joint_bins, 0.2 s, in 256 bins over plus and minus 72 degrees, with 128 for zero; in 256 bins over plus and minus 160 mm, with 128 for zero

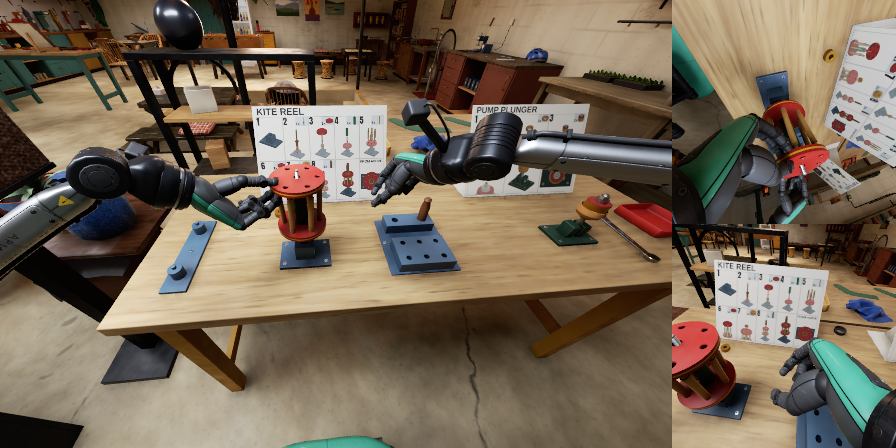R joints 126 64 -114 121 68 -44 90, 544 -129 976, 10 52 -85, 98 -17 0, 12, tips 16 28 125, 16 66 125, 6 43 74, -10 41 66, -21 40 60. L joints 54 57 -37 120 -93 58 -10, 533 77 1010, 51 -86 2, 3 5 100, 5, tips 14 -37 124, 23 -56 125, 6 -58 125, -10 -43 56, -22 -42 51. Torso joints 196. Base. Head -5 32. Camera 170 -8 1248, 73 -7 -68, -9 -100 2

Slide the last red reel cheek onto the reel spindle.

128 128 128 128 128 128 128 30 128 128 128 128 128 128 128 128 128 128 128 128 128 128 128 128 128 128 128 127 128 129 0 128 128 128 128 128 128 128 128 128 128 128 128 128 128 128 128 128 128 128 128 128
